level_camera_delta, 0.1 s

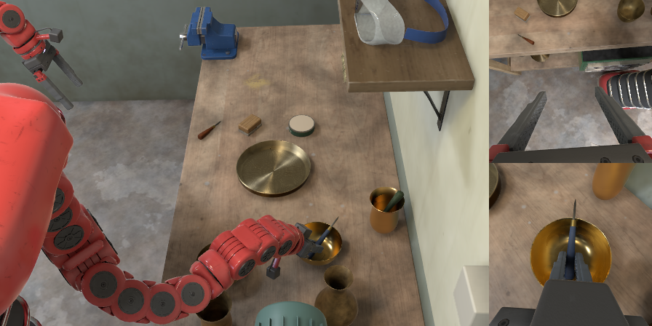R 91 1147 828, 43 79 44, 71 0 -71, 14. L -490 848 1108, 39 92 -3, -5 -1 -100, 80. Camera 2062, -5 71 70, 100 7 0

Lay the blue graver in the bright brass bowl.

R499502501500500500486 L500500500500500500500
